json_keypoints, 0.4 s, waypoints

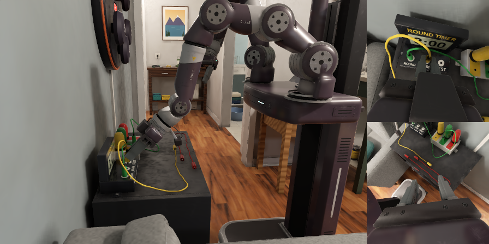R 311 -257 279, 43 48 -77, 74 -67 -1, 50. L 596 128 90, 70 -1 -71, -1 -100 0, 13. Base. Camera 517 896 414, -11 -95 -28, -99 11 0
{"right": {"points": [259.5, -314.6, 370.9, 284.5, -233.4, 279.2, 336.6, -280.5, 278.6]}, "left": {"points": [511.7, 129.0, 175.4, 595.7, 111.7, 89.9, 596.0, 144.9, 89.9]}, "base": [0.0, 0.0, 0.000]}

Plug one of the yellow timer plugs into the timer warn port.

{"right": {"points": [259.3, -315.8, 370.8, 283.9, -234.4, 279.1, 336.3, -281.2, 278.5]}, "left": {"points": [516.5, 128.9, 161.2, 600.3, 114.8, 75.4, 600.5, 141.6, 75.4]}, "base": [0.0, 0.2, 0.000]}
